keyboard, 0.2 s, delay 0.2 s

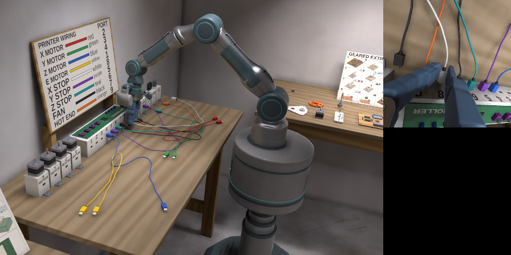R -222 817 1719, -7 98 -18, -32 -20 -93, 14. Base. Camera 1701, 3 43 90, 100 -7 0

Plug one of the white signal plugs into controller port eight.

> a7 w3 x7
